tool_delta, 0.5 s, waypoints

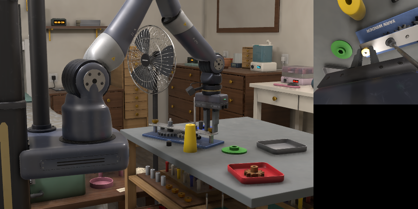R 186 325 1534, 1 100 0, -70 1 71, 23. Base. Camera 389, 0 16 99, 100 1 0

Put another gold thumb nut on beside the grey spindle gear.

R500501500499499500510 B500500500
